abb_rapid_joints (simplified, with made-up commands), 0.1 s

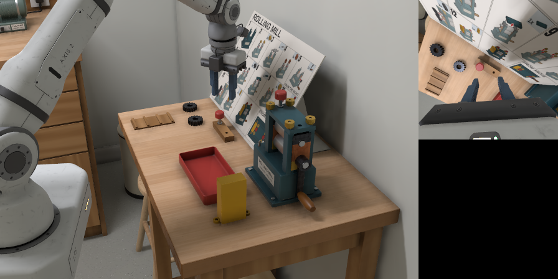R joints -47 44 78 0 58 -6, 494 468 976, 0 0 -100, 80 -60 0, 43. Torso joints 528. Base. Camera 396 -794 1551, 4 87 -49, 100 -6 -3
MoveAbsJ [-47.1,43.6,78.1,0.2,58.2,-6.5], v10, fine, tool0;
g_MoveTo 43.1;
Set_torso [528.4];
Set_base [0.0,0.0,0.0];

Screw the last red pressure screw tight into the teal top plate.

MoveAbsJ [-49.1,47.2,76.0,0.0,56.1,-11.6], v300, fine, tool0;
Set_base [0.2,0.0,0.0];
